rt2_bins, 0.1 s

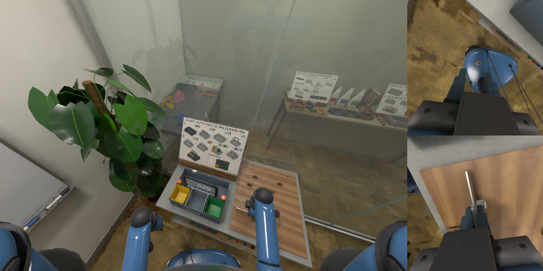R 341 -258 112, 0 0 -100, 95 -32 0, 10. L 268 234 132, 5 0 -100, 10 -100 0, 36. Base. Camera 112 0 936, 71 0 -71, 0 -100 0

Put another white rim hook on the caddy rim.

0 128 128 132 128 128 128 255 128 128 128 128 128 128 157 128 128 128
